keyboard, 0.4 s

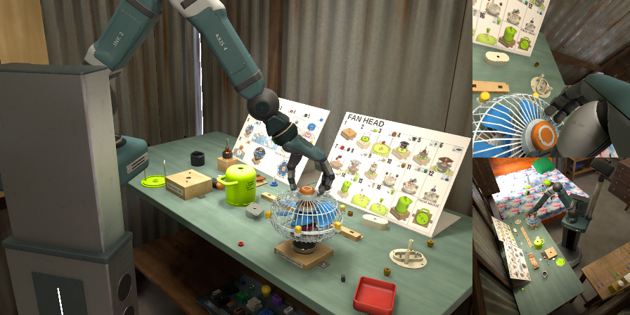R 177 421 973, 0 100 0, 99 0 -12, 53, tips 15 13 125, 21 81 125, 4 81 125. Base. Camera 615, 0 33 94, 100 0 0

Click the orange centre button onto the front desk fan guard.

> a2 r16 s2 x1
